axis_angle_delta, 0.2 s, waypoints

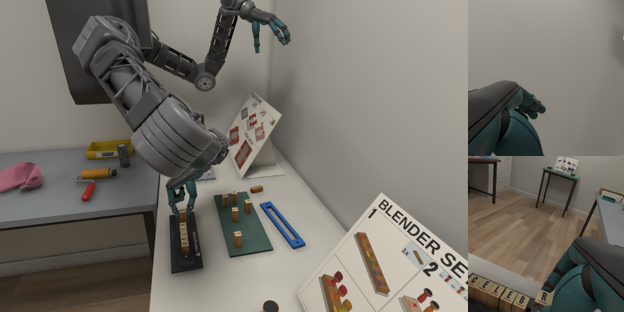R 169 -299 81, -6 -33 -94, -100 -3 7, 5, tips 16 31 124, 16 57 125, 7 45 63, -10 43 56. L 529 55 498, 33 -10 -94, -60 74 -29, 96, tips 15 12 123, 21 -106 124, 4 -106 125, -13 -107 122. Base. Camera 191 -927 562, 19 88 -44, 98 -20 1

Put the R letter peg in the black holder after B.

right position: 0.0 -0.1 -0.2; gripper: 0.0; thumb: 0.1 1.2 -0.4; index: 0.2 -1.1 -0.5; middle: 0.0 0.0 0.0; ring: 0.0 0.0 0.0
left position: 0.0 0.0 0.0
base: 0.0 0.0 0.0
